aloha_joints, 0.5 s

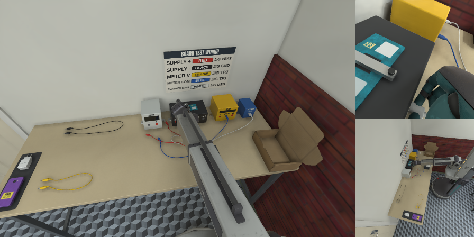R joints -14 79 201 -33 -70 112, 782 90 35, 28 17 -95, 15 -98 -14, 0, tips 16 35 104, 19 60 104, 7 33 70, -8 29 64, -17 31 56. Torso joints 688. Base. Head 0 46. Camera 33 171 849, 70 0 -72, 0 -100 0
[-0.246, 1.373, 0.201, -0.580, -1.216, 1.951, 0.00, 0.016, 0.035, 0.104, 0.019, 0.060, 0.104, 0.007, 0.033, 0.070, -0.008, 0.029, 0.064, -0.017, 0.031, 0.056, 0.688, 0.000, 0.000, 0.000, 0.000, 0.804]

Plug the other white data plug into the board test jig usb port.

[-0.247, 1.373, 0.205, -0.578, -1.216, 1.944, 0.00, 0.021, 0.057, 0.089, 0.024, 0.038, 0.088, 0.007, 0.033, 0.070, -0.009, 0.029, 0.062, -0.016, 0.031, 0.057, 0.688, 0.000, 0.000, 0.000, -0.002, 0.804]
